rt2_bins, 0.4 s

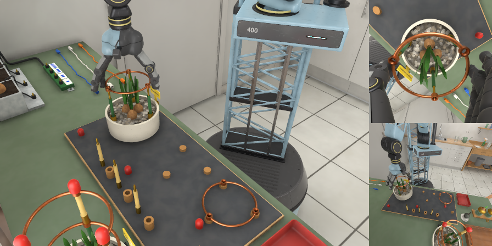R 481 -378 191, 0 0 -100, 27 -96 0, 140, tips 0 -84 177, 30 97 175, 0 80 178, -30 102 174. Camera 1207 55 684, -74 -26 -62, -32 95 -1

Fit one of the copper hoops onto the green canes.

0 128 128 135 128 128 128 0 128 127 128 128 141 119 128 130 128 128 139 120
